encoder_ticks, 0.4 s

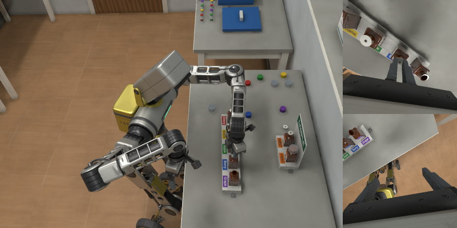R joints 1 122 34 118 -45 101 -138, 280 -290 325, 0 0 -100, 0 -100 0, 110. L joints 98 13 -93 90 -83 88 -63, 428 -6 123, 0 0 -100, 65 -76 0, 13. Torso joints 394. Base. Camera 588 -893 1469, -30 58 -76, 92 37 -8
2058,3436,2440,3389,1540,3195,482,110,3158,2198,989,3073,1108,3054,1334,13,394,0,0,2048

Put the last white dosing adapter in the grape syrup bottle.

2058,3436,2440,3387,1540,3196,481,110,3171,2311,997,3033,1131,3083,1391,44,394,0,0,2048
